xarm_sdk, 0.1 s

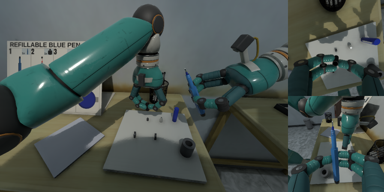R 424 -85 159, 2 86 -52, 100 -2 1, 9, tips 0 -15 129, 12 11 129, -12 11 130. L 478 26 75, 1 -1 -100, -34 -94 1, 3, tips 0 12 129, 12 -11 131, -12 -5 129. Base. Head 6 32. Camera 197 9 297, 85 9 -52, 10 -99 0
right.set_servo_cartesian([424.0, -84.8, 159.3, 179.2, -58.9, 89.8])
right.set_gripper_position(59)
right.move_thumb(0.0, -14.7, 129.5)
right.move_index(11.5, 11.0, 129.3)
right.move_middle(-11.5, 11.3, 129.8)
left.set_servo_cartesian([478.0, 26.4, 75.3, 179.6, -0.5, -20.1])
left.set_gripper_position(20)
left.move_thumb(0.0, 11.9, 129.2)
left.move_index(11.5, -10.9, 131.2)
left.move_middle(-11.5, -5.2, 128.8)
base.move(0.0, 0.0, 0.0)
head.move(5.8, 31.5)

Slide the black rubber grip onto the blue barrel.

right.set_servo_cartesian([424.0, -84.6, 159.0, 179.2, -58.9, 89.7])
right.set_gripper_position(0)
right.move_thumb(0.0, -6.5, 125.1)
right.move_index(11.5, 4.5, 126.0)
right.move_middle(-11.5, 4.6, 126.1)
left.set_servo_cartesian([467.9, 37.9, 122.6, 175.0, -1.8, -18.2])
left.set_gripper_position(0)
left.move_thumb(0.0, 9.4, 127.4)
left.move_index(11.5, -5.0, 128.2)
left.move_middle(-11.5, -5.5, 128.9)
